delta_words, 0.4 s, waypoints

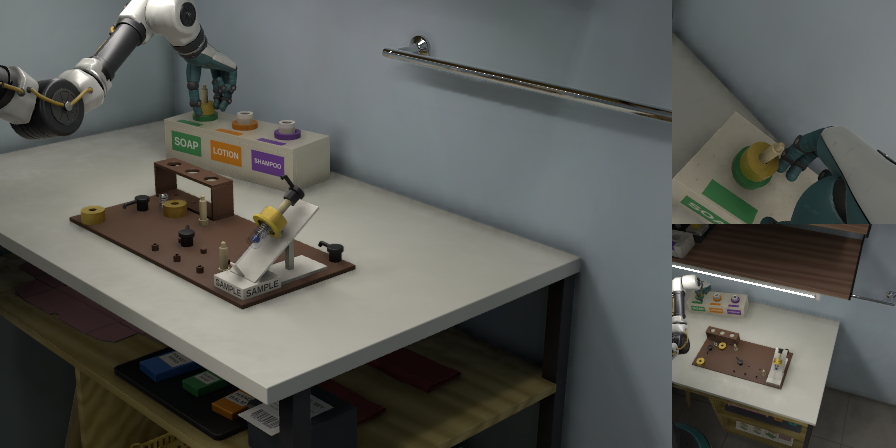R -244 550 2107, 0 100 0, 58 0 82, 44, tips 15 18 124, 23 78 125, 6 76 125, -10 40 66, -21 39 59. Base. Camera 1469, 0 35 94, 100 0 0

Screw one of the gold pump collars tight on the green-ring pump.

R right 24 down 1 away 43 ccw 2 close 1t500500500i501498500m500500500r500500500l500500500 B500500500
